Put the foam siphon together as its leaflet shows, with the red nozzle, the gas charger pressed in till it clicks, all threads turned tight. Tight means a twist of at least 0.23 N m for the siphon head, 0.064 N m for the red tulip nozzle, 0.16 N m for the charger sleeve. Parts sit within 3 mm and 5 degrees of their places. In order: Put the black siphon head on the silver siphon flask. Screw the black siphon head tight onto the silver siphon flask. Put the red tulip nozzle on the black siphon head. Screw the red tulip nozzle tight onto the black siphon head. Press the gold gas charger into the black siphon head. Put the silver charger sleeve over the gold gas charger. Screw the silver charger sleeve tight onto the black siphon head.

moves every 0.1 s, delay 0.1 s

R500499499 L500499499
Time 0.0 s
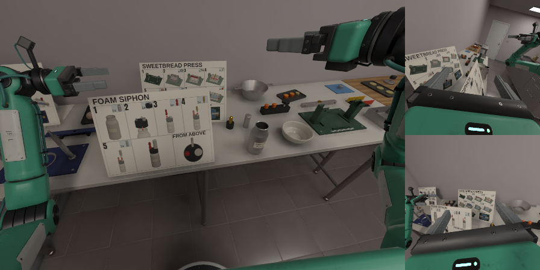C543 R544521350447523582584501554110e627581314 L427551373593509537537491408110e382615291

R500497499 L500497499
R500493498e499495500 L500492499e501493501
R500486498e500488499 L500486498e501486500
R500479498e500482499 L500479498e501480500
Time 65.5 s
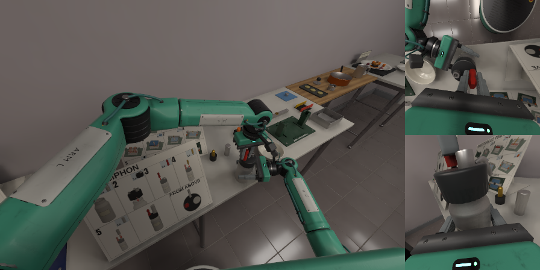C543 R540657359401515506506500600069e596646264 L543628356500600499401500486019e454556330

L499499499501555500500
L499499499501555501500
L499499499501555501500
L499499499501543500500
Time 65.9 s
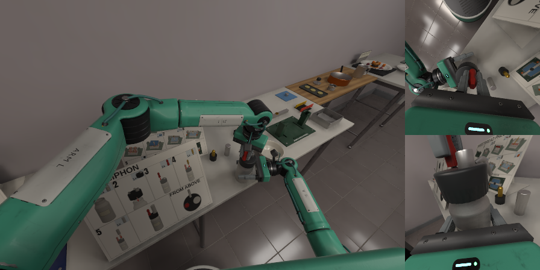C543 R540657359401516506506500600069e596646264 L543628356500600500422500563019e454557330

L499499499500522500500
hold
hold
L499499498501500500500
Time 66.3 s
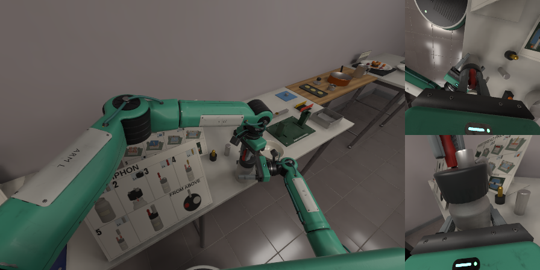C543 R540657359401516506506500600069e596646264 L543628356500600499452501588019e454557330

hold
hold
L499499499500500500511
hold
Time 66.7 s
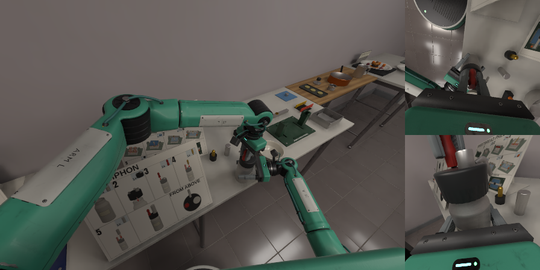C543 R540657359401516506506500600069e596646264 L543628356500600500452500588019e454557330

hold
hold
L499499499501488500500
L499499499501466500500
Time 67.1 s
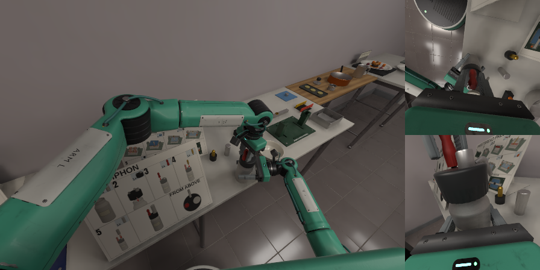C543 R540657359401516506506500600069e596646264 L543628356500600500452500588030e454557330

L499499499500450499500
L499499499500446499500
L498499499500445500500e503495500
Re497500502 L499499498500445500500
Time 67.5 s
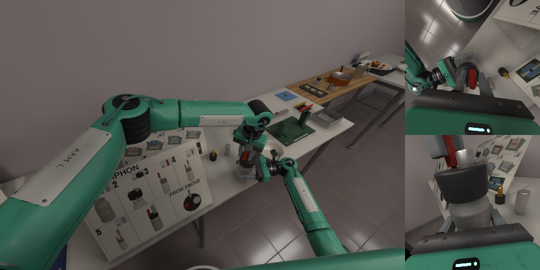C543 R540657359401516506506500600069e596646264 L543629356500600500410500544030e454557330

L499498499500445500500
L499498499501445499500
L499500498501444499500
L499499498500445500500
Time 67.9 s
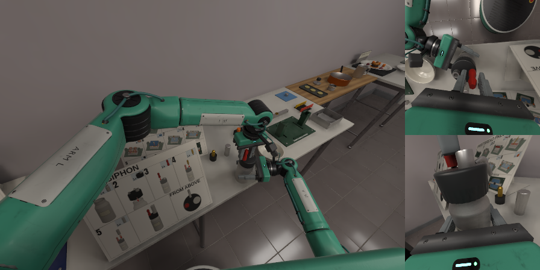C543 R540658359401516506506500600069e596646264 L543629356500600500406500465030e455554330

L499499499500445500500
L499499499500445499500
L499499499500445499500
L499498499500445500500
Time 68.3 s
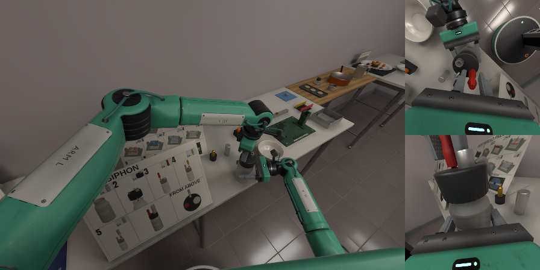C543 R540658359401516506506500600069e596646264 L543629356500600500461500408030e455554330

L499498499501445500500
L499499498501444500500
L499499498500445500500
L499499499500445499500
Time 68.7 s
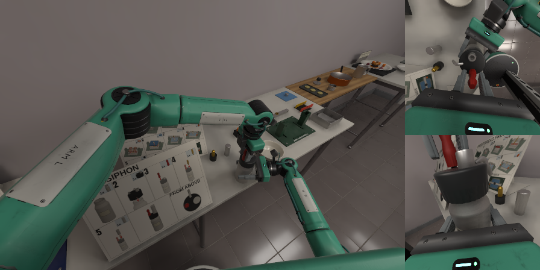C543 R540658359401516506506500600069e596646264 L543629356500600500539500408030e455552330

L499499499500445499500
L499499499500444500500
L499499499500445500500
L499499498501445500500
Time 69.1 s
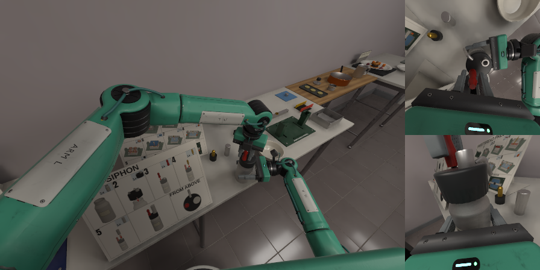C543 R540658359401516506506500600069e596646264 L543629356500600500594500465030e456551330

L499499498501445500500
L499499498500445500500
L499499499500456500500
L499498499500478500500
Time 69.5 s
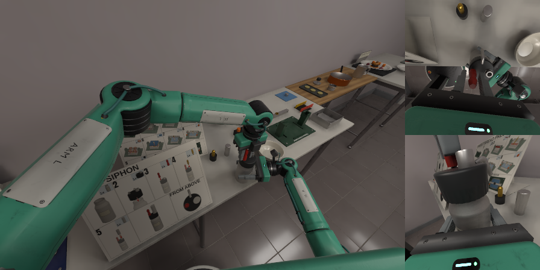C543 R540658359401516506506500600069e596646264 L543629356500600500590500543030e456549330

hold
hold
L498499499500500500479
hold
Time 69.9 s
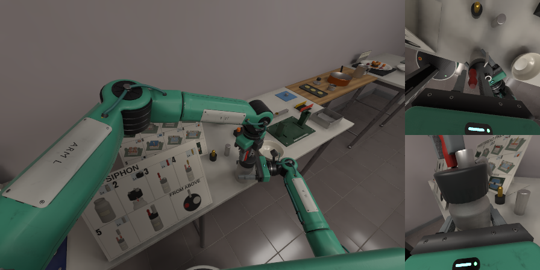C543 R540658359401516506506500600069e596646264 L543629356500600500580500560030e456548329

L499499499
hold
L499499498500512500500
L499500498500534500500
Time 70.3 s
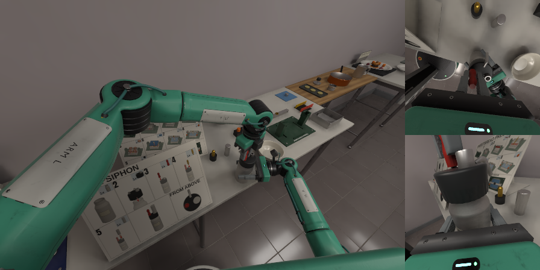C543 R540658359401515506506500600069e596646264 L543629356500600500580500560018e456548329

L499500499500550500500
L499500499500554500500
L499500499500555500500
L499500498500555500500
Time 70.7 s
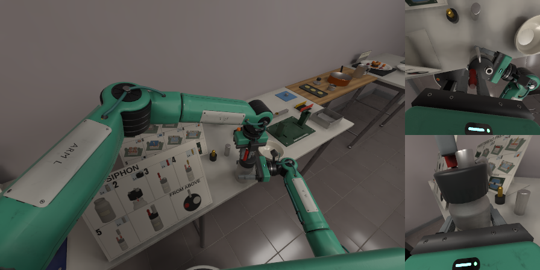C543 R540658359401515506506500600069e596646264 L543629356500600500600500503018e456550330

L499500498500555500500
L499500498500556500500
L499500499500555501500
L499500499500555501500
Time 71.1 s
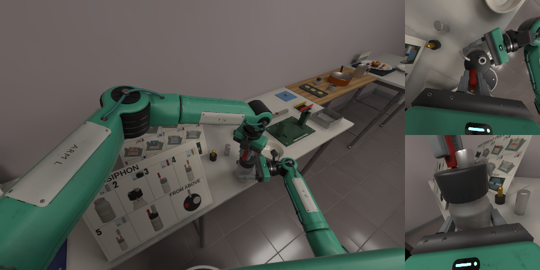C543 R540658359401515506506500600069e596646264 L543629356500600500571500429018e455552330

L499500499500555501500
L499500498500556501500
L499500498500556501500
L498500499500555501500
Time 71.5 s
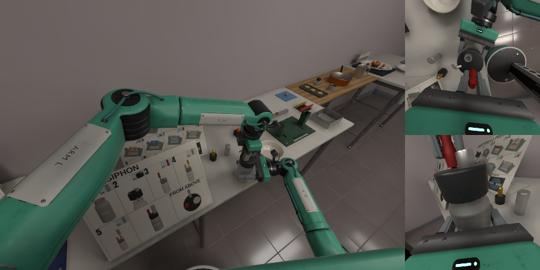C543 R540657359401515506506500600068e596646264 L543629356500600500498500400018e455554330

L498500499500555501500
L499500499500555501500
L499500499500555501500
L499500499500555501500
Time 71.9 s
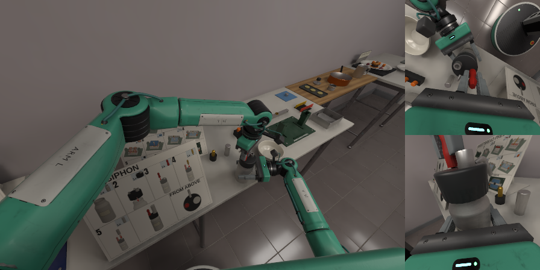C543 R540658359401515506506500600068e596646264 L543629356501600500426500433018e454555330

L499500498501555501500
L499500498501555501500
L499500499501555501500
L499500499500555501500
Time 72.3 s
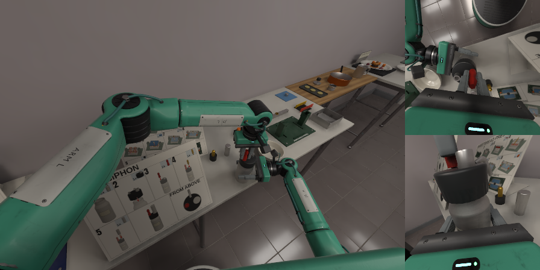C543 R540657359401515506506500600068e596646264 L543629356500600500400500507018e454556330

L499500499500555500500
L499500499501556500500
L499500499501543500500
L499500499501521500500
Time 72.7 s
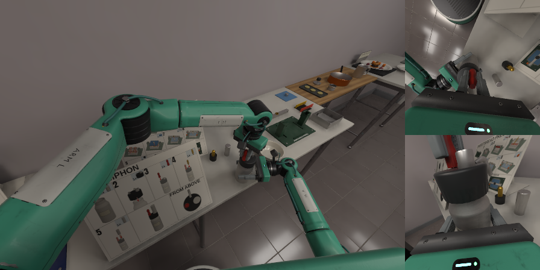C543 R540658359401516506506500600068e596646264 L543629356500600500436500577018e454557330

L499500499501506500500
hold
hold
L499500499500499500512
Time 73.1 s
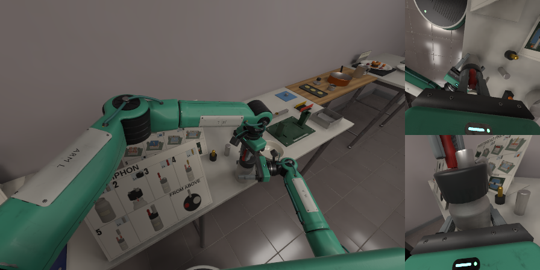C543 R540658359401516506506500600068e596646264 L543629356500600500452500588018e454557330

hold
hold
L499498499501500500500
L499498499501488500500
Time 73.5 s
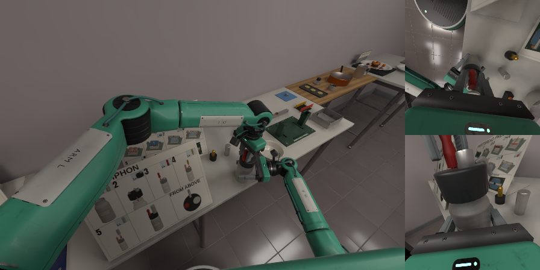C543 R540658359401515506506500600068e596646264 L543629356500600499452501588030e454558330

L499499499501466500500
L499499498500451500500
L499499498500446499500
L499499499500445499500
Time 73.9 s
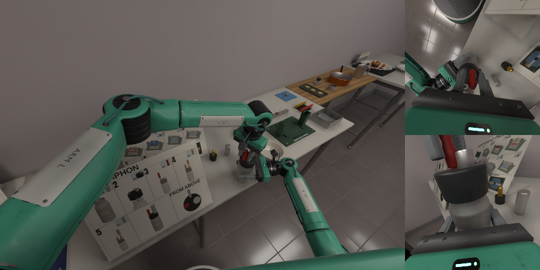C543 R540658359401515506506500600068e596646264 L543629356500600500420500561030e454557330

L499499499500444500500
L499498499500445500500
L499498499501445500500e503495500
L499499499501445499500
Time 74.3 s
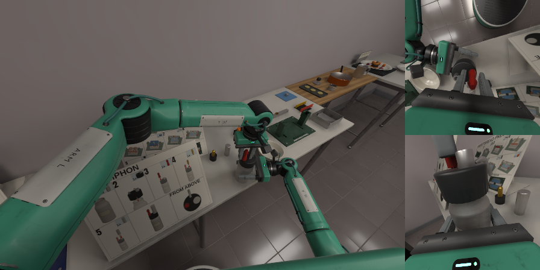C543 R540658359401515506506500600068e596646264 L543629356500600500401500484030e454557330

L499499498500445499500
L498499499500445499500
L499499499500445500500
L499499499500445500500
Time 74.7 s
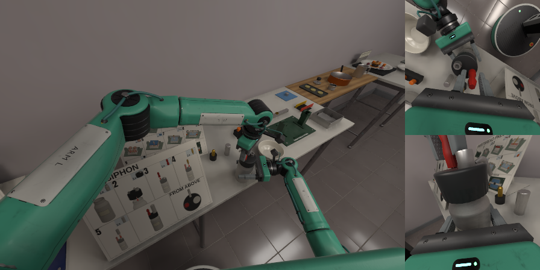C543 R540657359401515506506500600068e596646264 L543628356500600500443500418030e454554330

L499499499500445500500
L499499498501445499500
L499498498501445499500
L499498499500445500500
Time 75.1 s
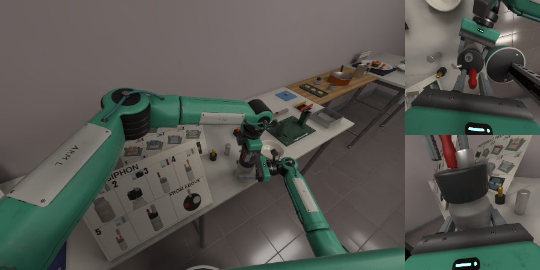C543 R540657359401515506506500600068e596646264 L543628356500600500520500402030e455553330

L499499499500445500500
L499499498500445500500
L499499498500445500500
L499499499500445500500
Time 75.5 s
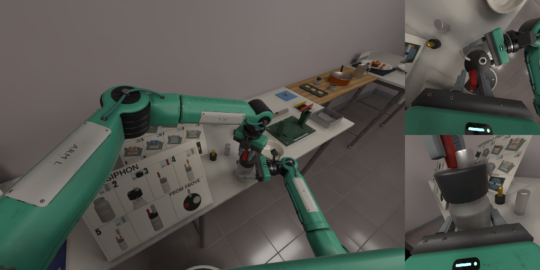C543 R540657359401515506506500600068e596646264 L543628356500600500585500447030e455552330

L499499499501445499500
L499499499501445499500
L499499499500445500500
L499499499500457500500
